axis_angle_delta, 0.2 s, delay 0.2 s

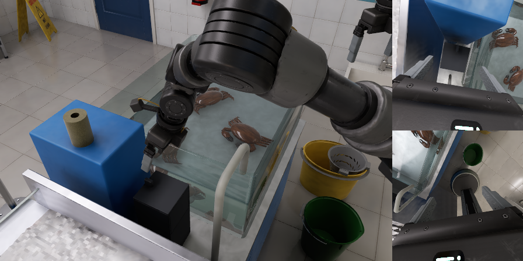R 383 55 1242, 0 0 -100, 0 -100 0, 110. L 353 656 1070, 23 23 -95, 71 -71 0, 110. Camera -232 734 1652, 72 -22 -66, -29 -96 0

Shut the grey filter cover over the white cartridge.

done
